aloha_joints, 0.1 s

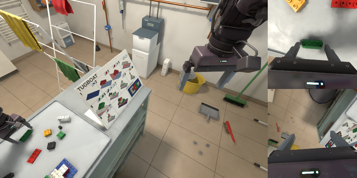R joints -14 141 40 121 -72 49 155, 387 -216 424, 0 0 -100, 0 100 0, 110. L joints 50 71 -69 58 -69 -1 146, 421 586 34, 0 0 -100, -95 32 0, 77. Torso joints 854. Base. Camera 134 -1 702, 66 -3 -75, -4 -100 0
[0.870, 1.232, -1.203, 1.016, -1.198, -0.024, 2.555, 0.70, -0.239, 2.462, 0.706, 2.110, -1.253, 0.861, 2.697, 1.00, 0.854, 0.000, 0.000, 0.000]

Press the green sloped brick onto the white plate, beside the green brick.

[0.858, 1.218, -1.206, 0.999, -1.179, -0.023, 2.549, 0.70, -0.239, 2.461, 0.706, 2.111, -1.253, 0.861, 2.697, 1.00, 0.854, 0.000, 0.000, 0.000]
